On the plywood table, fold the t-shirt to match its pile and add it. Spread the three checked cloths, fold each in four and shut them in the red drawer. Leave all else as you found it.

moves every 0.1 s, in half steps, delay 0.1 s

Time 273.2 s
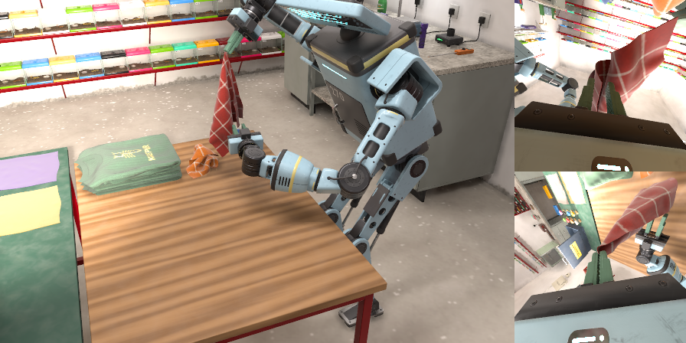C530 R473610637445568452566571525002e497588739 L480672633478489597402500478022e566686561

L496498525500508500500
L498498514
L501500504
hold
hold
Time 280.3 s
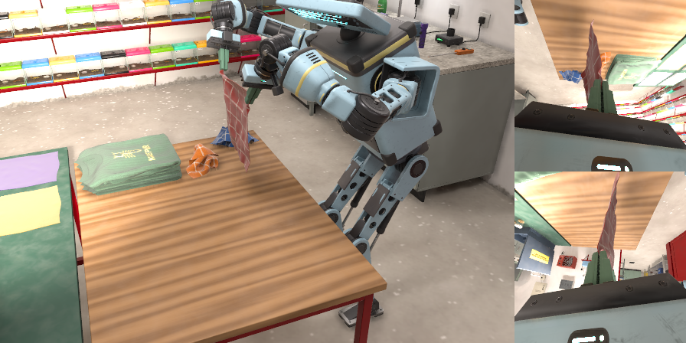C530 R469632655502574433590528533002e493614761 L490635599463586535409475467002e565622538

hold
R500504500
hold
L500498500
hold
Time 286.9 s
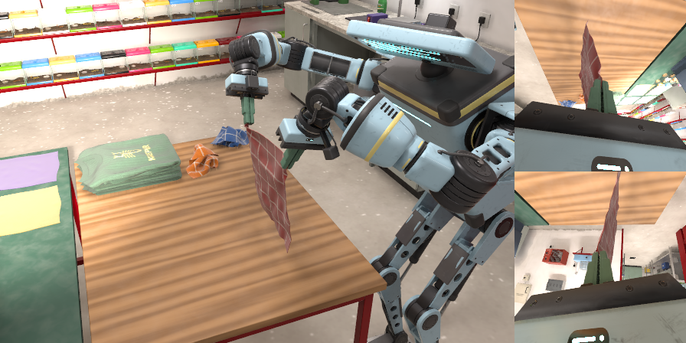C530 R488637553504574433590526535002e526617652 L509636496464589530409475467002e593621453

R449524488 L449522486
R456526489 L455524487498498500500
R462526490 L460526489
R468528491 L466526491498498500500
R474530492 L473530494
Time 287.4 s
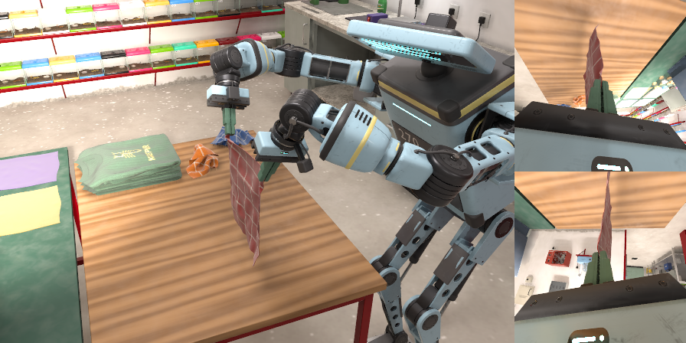C530 R476644550504574433590526534002e524621643 L497643493464589528409475466002e586622460

R479532495 L479530495498500500500
R485532496 L487530496e493508505
R491532497 L492530499498500500500e498506500
R498536500500500502500 L498536500496500503500
R505542503501498504500 L504540501496500503500
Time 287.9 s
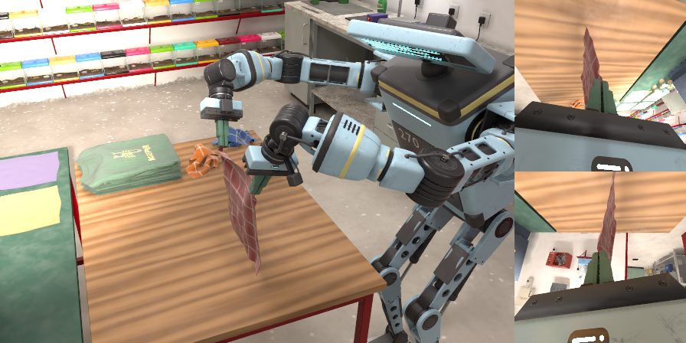C530 R473653549504574433590526534002e523625641 L494652492464589527409474467002e585625461

R511546506501498506500e502514524 L513546504496502503500
R517550507501498508500 L519550507497502505500
R522550509503496508500 L524550508495502505500
R524546508503496508500 L524544508495502505500
R526540510503496508500 L524542510496502503500
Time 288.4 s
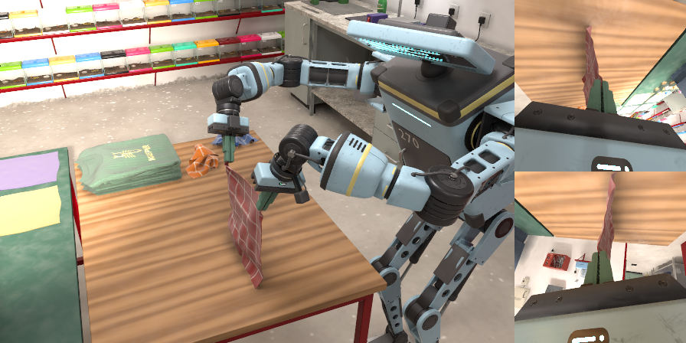C530 R477666551500576435587532537002e524630648 L499665494461589523410469469002e590633455

R528538512501494508500 L528540512496502503500
R530536511502494510500 L533536513495504505500
R533534513504496510500e509502531 L535534512495504505500e527510477
R537534514504496510500 L537532514495502505500
R539532516504494510500 L539532514495502505500
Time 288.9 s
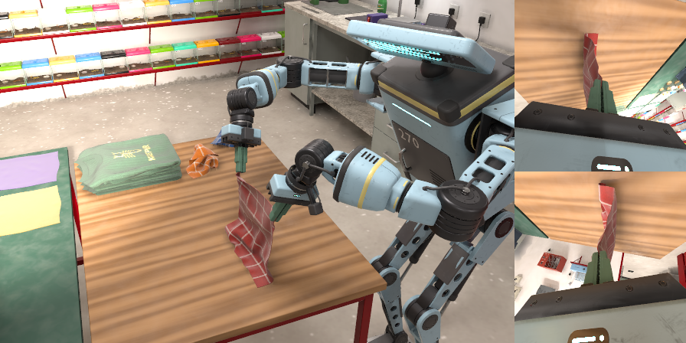C530 R486676555496577436582539542002e526632657 L507674498458588520411464473002e597637449

R539534516504494510500 L539534514495504505500
R539532514502496510500 L539532514495504505500
R537532514502496510500 L539532514495502505500
R535534514504494510500 L537532514495502505500
R535534512504494512500e507500517 L535534514493504505500
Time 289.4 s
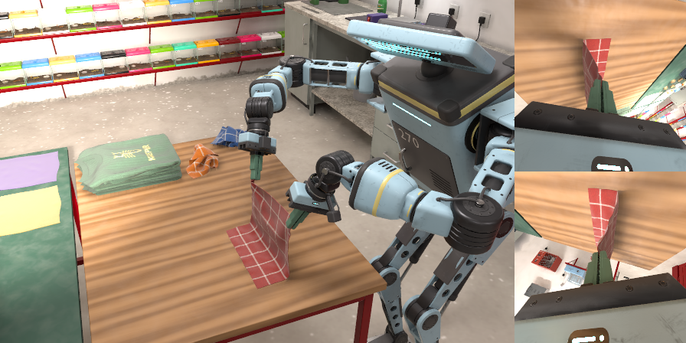C530 R497685559492578438576545547002e529635664 L518684501454587517412458477002e603642444

R535534512504494512500 L535534512493504505500
R535534512504494512500 L535534514493504507500
R535534512504494513500 L535532514493504507500e517510493
R535534512504494513500 L535534514493504505500
R533534513504494513500 L535532512493504507500
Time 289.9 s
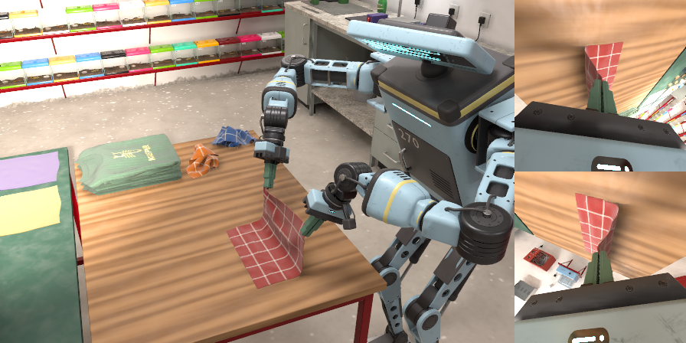C530 R506694562486579440568552552002e531636668 L527693505449585512414452484002e608646442

R533538515504494513500 L535536512493504507500
R535534514502494514500 L535534512493504507500
R535532514502494512500 L535532514491504506500
R535532512504494512500 L535532514491502506500
R535534512504494513500 L537534514493502505500
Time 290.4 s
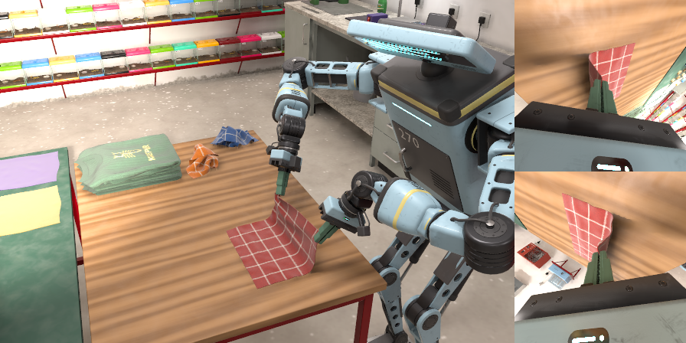C530 R516703566480579442558558558002e534641672 L537702509445583508417445490002e611652441

R536534512504494513500 L536532512493504507500
R537530514504494513500 L536530512493504507500
R535530514504494513500 L537530514493504507500
R535532514502494514500 L537532516493504507500e509520503
R537532514502494512500 L537532514493504505500e507522505
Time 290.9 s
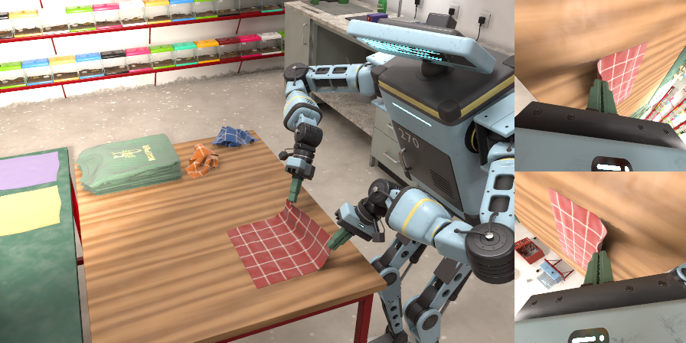C530 R526712569473578443547562563002e536648675 L547711512439579505421439496002e615659441

R537530514504496512500 L537530514493504505500e509526505
R536530512504496510500 L537530514493502505500
R535528512501496508500 L537528514495502505500
R533526513501498506500 L535526514
R526520510501498504500 L526520510498502502500
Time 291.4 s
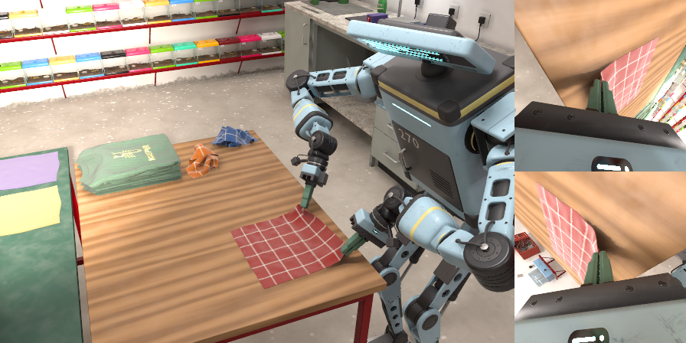C530 R535720573469577444539564566002e540655676 L557718516436577502423436501002e618666443

R517516507e502504500 L517514507
R509508505e500500498 L509506503498500500500
hold
L500500500
R500500500500500502500
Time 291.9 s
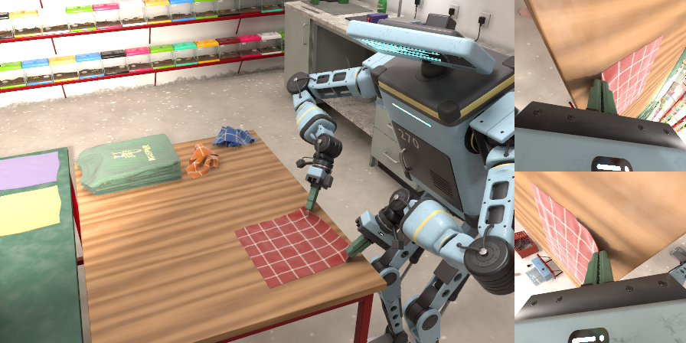C530 R538722574469577444538564566002e540656676 L559720517436577502423436502002e619668443

hold
hold
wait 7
R502500502500500500514 L502500500500500500514
L504500499
R502500502
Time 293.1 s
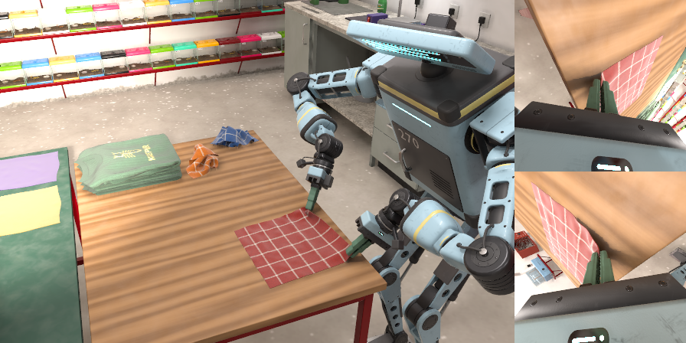C530 R538722574468576444538565566015e540656677 L560720517436577502423436502016e619668443

hold
hold
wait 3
R504500510500500500503 L510500500500500500503
R509500519502500500505 L520500501500500500504
R514502524504500497500 L528500499501500496500
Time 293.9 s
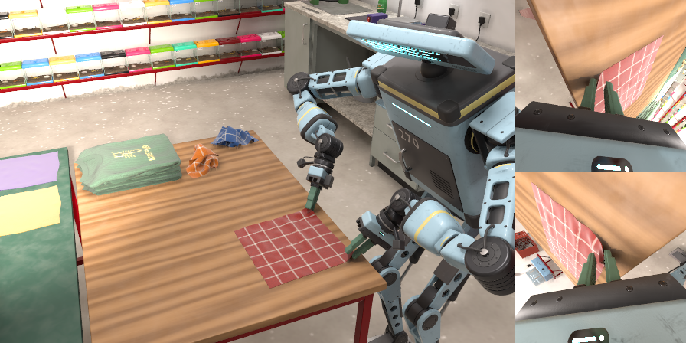C530 R539722575468576444538565566018e541656677 L560720517436577502423436502017e619668443

R516500526507500495500 L531498501500500490500
R514490524515500491500 L526490500499500484500
R511480518520500488500 L522480500500500478500
R507474515522502486500 L516474497502498475500
R502472514520506487503 L512470496504494477504e479464495
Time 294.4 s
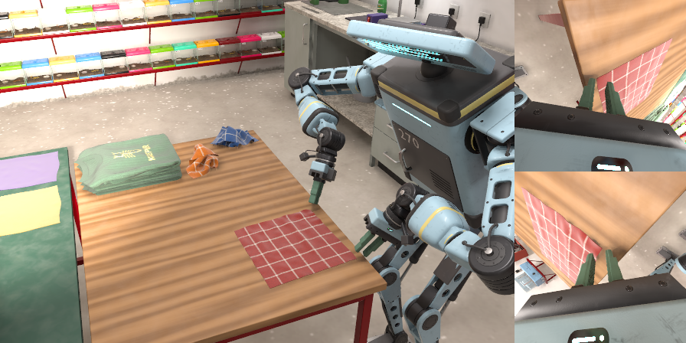C530 R543719581474585454543553573021e540650679 L568717517447585502415447502020e619664442

R496470515514514488500 L505470493509490480500
R492470513510520488504 L500470490514486486505
R488470512510524488500 L495468485514482488500
R486466511510524486500 L491466483514482488500
R482466511508522487500 L488468480514482488500
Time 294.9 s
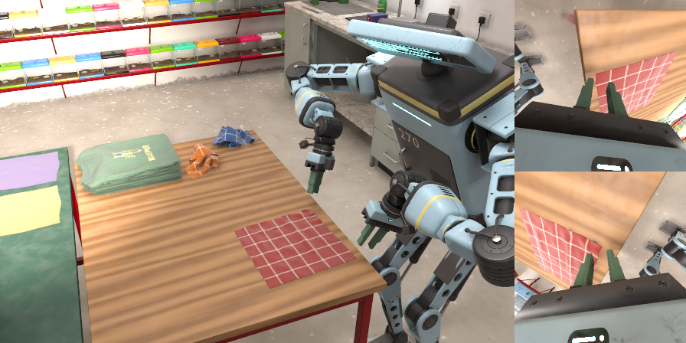C530 R541711585478592469560538570025e537644676 L569709514460592506409461486025e619656439

R480468512508522488500 L487468480514482489503
R480470512510524488503 L486466478514482489500
R478468512510524488500 L486466478516484487500
R478470512508522488500 L487466480516484489500
R477470510508522488500e493474493 L487466480516482489503
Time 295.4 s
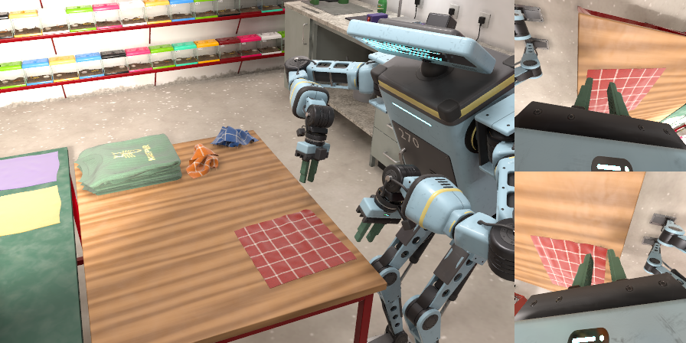C530 R535702588484597481578524558028e535638675 L565699508469594513409475467028e623650435

R477472510508524488500 L485468480517486493500
R477472508507526491500 L485470482520490499500
R477474508503526493500 L485472484523494504500
R475474508503526493500 L486472486526496508503
R473474507503526493500 L485470484526496508500
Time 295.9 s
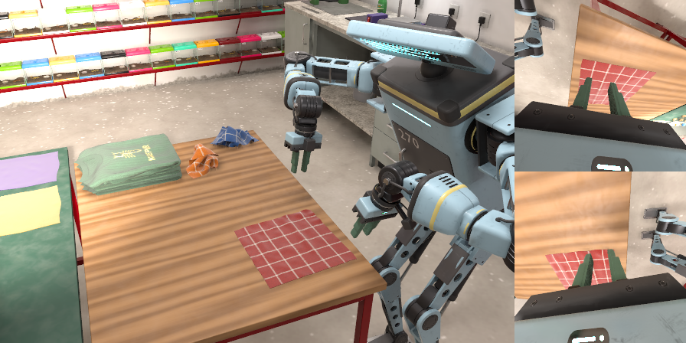C530 R529694591489599489591514539028e534634674 L561691503470591528412485454034e632647432

R470476505503526493500 L485470484526496508500
R471476507505526493500 L483470485526496508500
R468476505503526493500 L483470485526496508503
R468478505503526493500 L483472483526496508500
R466478506503526495500 L483472483526496508500
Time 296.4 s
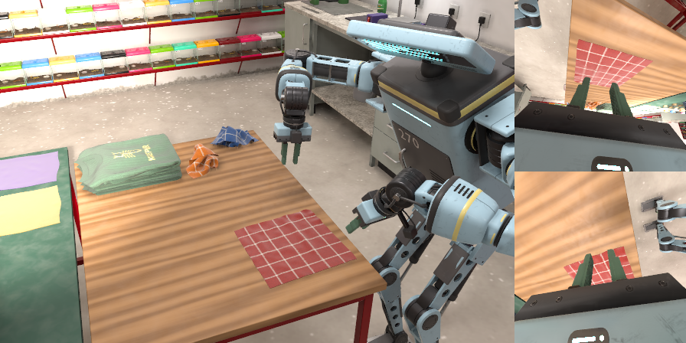C530 R522688592493600494598508518028e534631672 L557683500463581546415490448037e641645430

R464478504503528495500 L483472483526496508500
R464478504503526493500e493486485 L483472483524496508500
R466482504503524493500e493486485 L483472483524496508500
R468484503503524495500e494488487 L485476482522496509503
R476488502503518495500 L488482486517496505500
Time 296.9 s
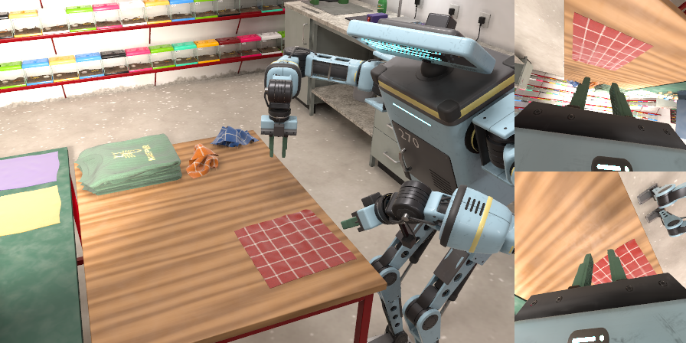C530 R511682594499600498600501491028e532628669 L552675494455563563418498443038e648645430

R482490501502512498500 L490488491513498504500e506496499
R490494502 L495494497
R496498503500502500500
hold
hold
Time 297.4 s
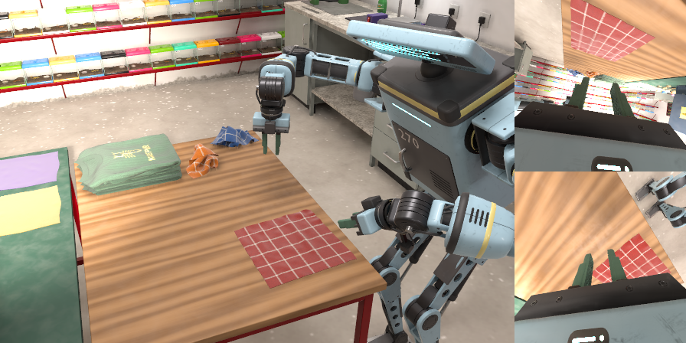C530 R508680594500600500599500483028e531627668 L551673493453557567418500442040e649645430

hold
B500498500
B500495500
B500491500
B500487500
B501483500
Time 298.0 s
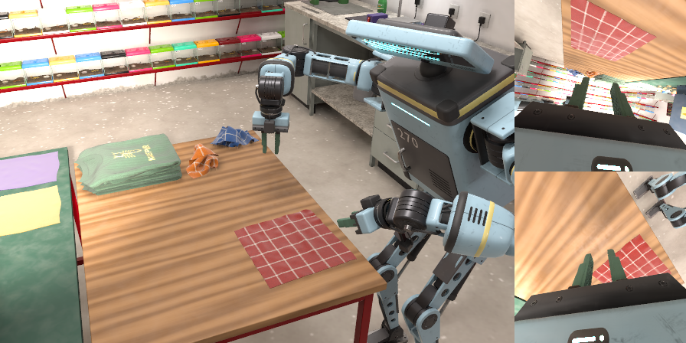C530 R507680597500600500599500483028e530627671 L550673495452557567418500442040e648645433

B501480499
B501477499
B500474500
B500472500
B501469499
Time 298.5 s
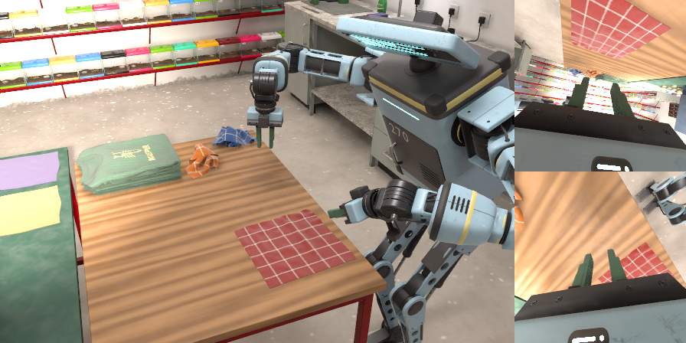C530 R503680607500600500599500483028e526627681 L546673505453557567418500442040e644645442

B501467499
R498502500 L498500500 B501465499
B501464500
B501463500
B501462499
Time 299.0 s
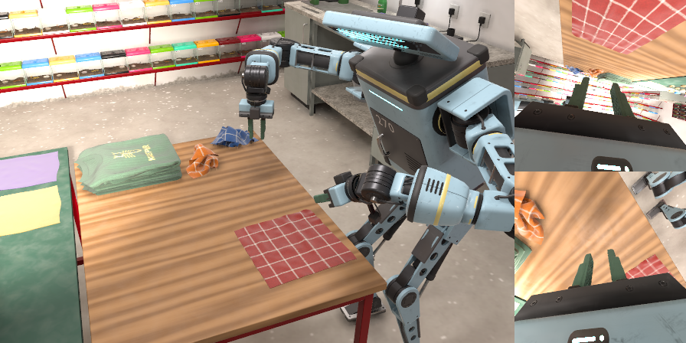C530 R495680626500600500599500483028e518627701 L538673524453557567418500442040e635645463

B501461499
R500500500 B501461499
B501462499
B501463499
B501464500
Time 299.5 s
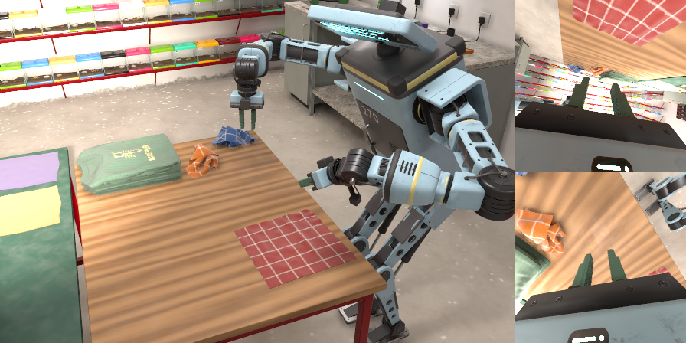C530 R487680646500600500598500482028e510627721 L529673544453558567418500443040e627645482

B501466500
B501467499
B501469499
B501472500
B500475500
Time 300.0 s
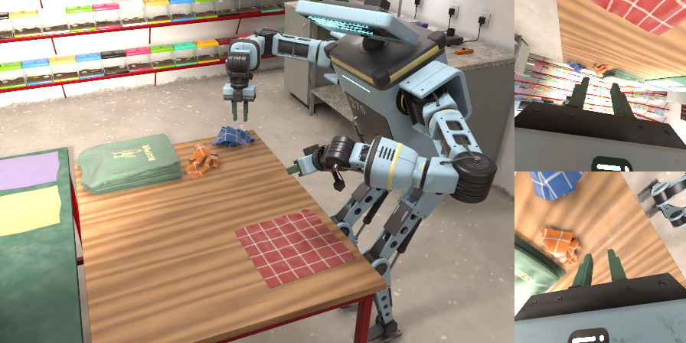C530 R481680663500600500598500482028e504627738 L522673561453558567418500443040e620645498

B500478499
B501481499
B501484500
B500488500
B500492500
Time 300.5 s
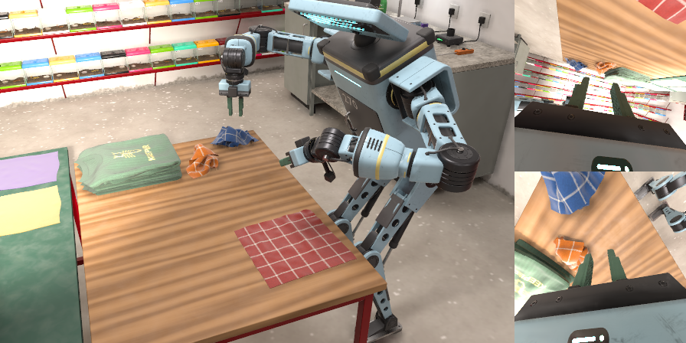C530 R477681673500600500598500482028e501627747 L518673571453558567418500443040e616645507

B500496500
hold
hold
hold
hold
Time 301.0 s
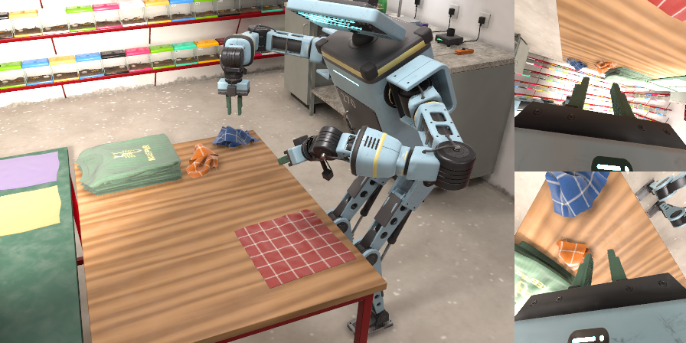C530 R476680674500600500598500482028e500627748 L518673572453557567418500443040e616645508

hold
R495502495500504500500
R492506489500510500500
R487508484498518502500
R482510479498524502500
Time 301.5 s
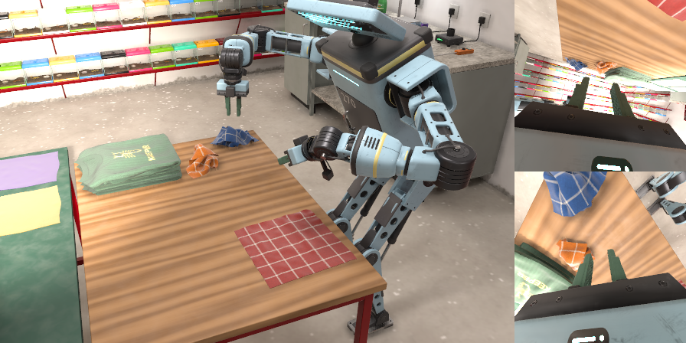C530 R475681672499600499597500475028e499628746 L518673572453557567418500443040e616645508

R480512475498526502500
R477514471498528502500
R477514471496528503500
R477514473496528503500
R475512474498528502500
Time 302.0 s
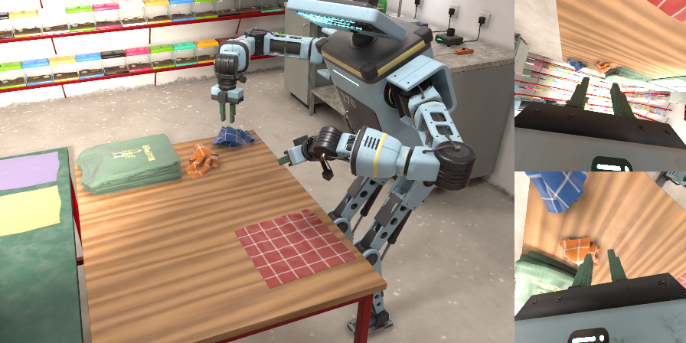C530 R468685665497600498587502451028e496629739 L518673572453558567418500443040e616645508

R477512473498528502500
R477514473496528503500
R477514473496528503500e491500471
R477512473498528502500
R477512473498528502500
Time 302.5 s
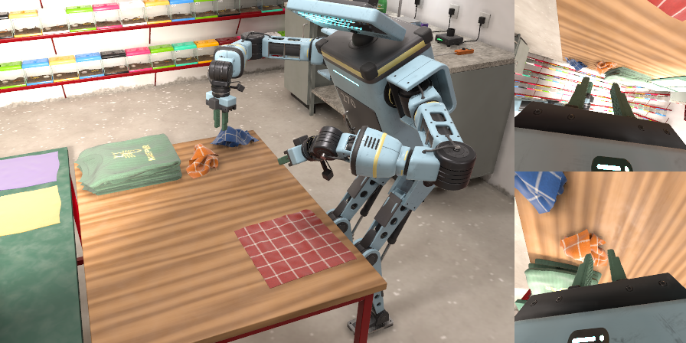C530 R462689658495600498571502429028e493630731 L518673573453558567418500443040e616645508

R477512473498528502500
R477512471499530504500
R477514473497528505500
R477514473496528503500
R477512473498528502500
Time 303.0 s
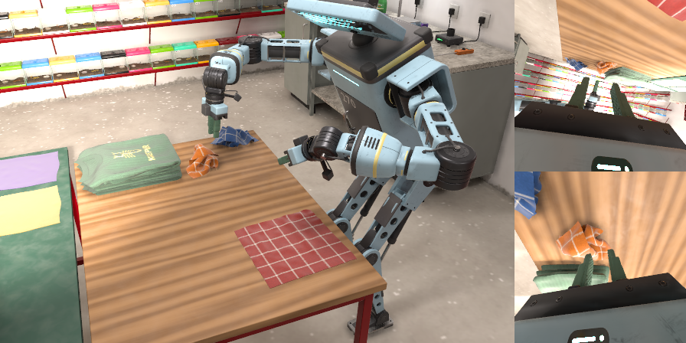C530 R456692651491600498549502413028e492633722 L518673572453558567418500443040e616645508

R477512473498528502500
R477514473498528502500
R477514473496528503500
R477514473496528503500e498500464
R477512473498528502500
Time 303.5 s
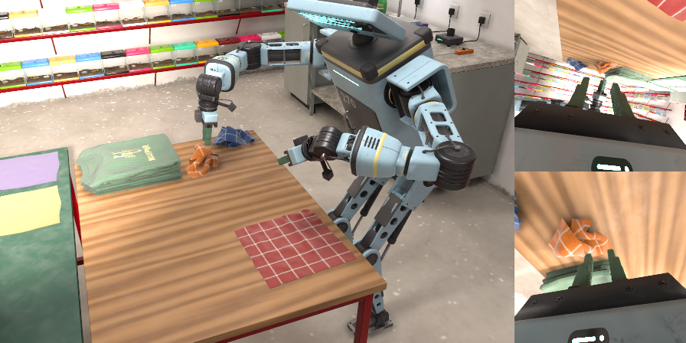C530 R449696643489599499524501403028e491634712 L518673573453558567418500443040e616645508

R477510473499528504500
R480514475498528502500
R480512475498528502500
R480512477498524502500
R485510482498518502500
